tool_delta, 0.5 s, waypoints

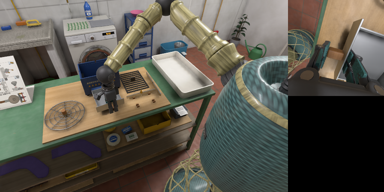R -183 683 621, 0 100 0, -45 0 90, 44. Base. Camera 748, 0 69 72, 100 -1 0

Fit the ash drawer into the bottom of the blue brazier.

R497515500500500499490 B501500501
